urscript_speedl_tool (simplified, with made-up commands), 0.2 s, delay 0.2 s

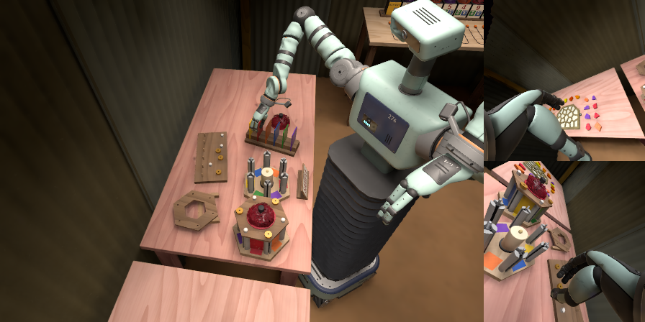R 41 914 985, -8 100 6, -72 -2 -69, 18, tips 13 24 105, 20 55 105, 6 54 105. L 270 458 288, 0 100 0, 90 0 44, 81, tips 13 10 103, 18 -89 104, 3 -90 105. Base. Camera 1987, -3 76 66, 100 3 0

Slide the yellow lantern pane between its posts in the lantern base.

right: speedl(in_tool([-0.117, -0.047, 0.028, 0.08, -0.08, 0.68]), a=5)
right: rq_move(197)
right: set_thumb([0.000, 0.000, 0.000])
right: set_index([0.000, 0.000, 0.000])
right: set_middle([0.000, 0.000, 0.000])
left: speedl(in_tool([0.000, 0.000, 0.000, 0.00, 0.00, 0.00]), a=5)
left: rq_move(0)
left: set_thumb([0.000, 0.000, 0.000])
left: set_index([0.000, 0.000, 0.000])
left: set_middle([0.000, 0.000, 0.000])
set_base([0.000, 0.000, 0.00])
